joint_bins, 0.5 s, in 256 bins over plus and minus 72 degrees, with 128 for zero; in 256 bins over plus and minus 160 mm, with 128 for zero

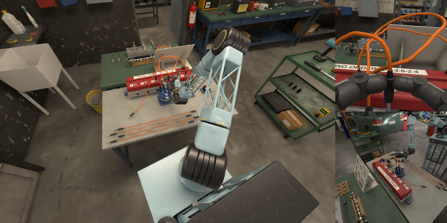R joints 47 60 27 122 -22 -77 69, 798 -239 252, 99 -15 -5, -15 -99 1, 7, tips 0 -18 157, 30 94 176, 0 12 160, -30 95 176. Torso joints 632. Base. Camera 7 170 974, 53 -27 -81, -45 -89 0

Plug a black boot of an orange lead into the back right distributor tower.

126 136 126 123 125 125 127 0 128 128 128 128 128 128 128 128 128 128 128 128 129 128 128 128
